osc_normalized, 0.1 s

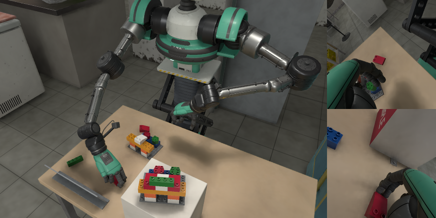R 615 -20 15, -1 -2 -100, 30 95 -2, 44, tips 15 17 124, 24 76 125, 6 76 125, -10 40 61, -22 41 54. L 325 134 133, -1 1 -100, 14 99 1, 55, tips 15 -12 124, 23 -81 125, 7 -82 126, -10 -40 66, -22 -39 59. Base. Camera 1020 410 812, -68 -37 -63, -47 88 0

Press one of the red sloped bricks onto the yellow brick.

[-0.008, -0.001, 0.039, -0.008, -0.004, 0.028, 0.39, 0.000, 0.000, 0.000, 0.000, 0.000, 0.000, 0.000, 0.000, 0.000, 0.000, 0.000, 0.000, 0.000, 0.000, 0.000, 0.000, 0.000, 0.000, 0.000, 0.000, 0.000, -0.14, 0.000, 0.000, 0.000, 0.000, 0.000, 0.000, 0.000, 0.000, 0.000, 0.000, 0.000, 0.000, 0.000, 0.000, 0.000, 0.000, 0.000, 0.000]
